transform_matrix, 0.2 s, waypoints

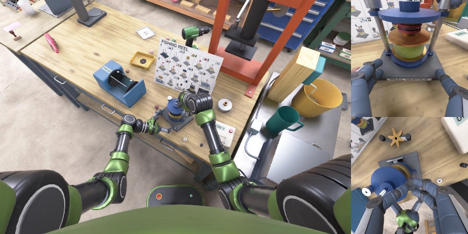R 523 -54 1043, 13 8 -99, -85 -51 -15, 6, tips 0 -10 142, 12 15 146, -12 11 146. L 527 31 934, 56 -70 -45, -80 -60 -7, 109, tips 0 63 145, 12 -63 147, -12 -63 146. Base. Camera 93 -3 1802, 46 -1 -89, -2 -100 0
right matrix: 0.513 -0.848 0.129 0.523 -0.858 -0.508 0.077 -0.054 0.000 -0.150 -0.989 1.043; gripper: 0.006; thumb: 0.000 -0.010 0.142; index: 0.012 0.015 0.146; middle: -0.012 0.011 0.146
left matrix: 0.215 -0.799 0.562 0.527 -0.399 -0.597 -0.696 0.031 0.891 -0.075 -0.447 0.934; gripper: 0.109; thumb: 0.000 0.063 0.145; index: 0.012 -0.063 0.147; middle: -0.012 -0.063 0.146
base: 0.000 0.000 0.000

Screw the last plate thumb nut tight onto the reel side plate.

right matrix: 0.562 -0.819 0.114 0.523 -0.827 -0.557 0.075 -0.052 0.002 -0.137 -0.991 1.041; gripper: 0.007; thumb: 0.000 -0.012 0.142; index: 0.012 0.016 0.146; middle: -0.012 0.012 0.146
left matrix: 0.230 -0.796 0.561 0.525 -0.416 -0.601 -0.683 0.033 0.880 -0.076 -0.469 0.922; thumb: 0.000 0.064 0.145; index: 0.012 -0.063 0.146
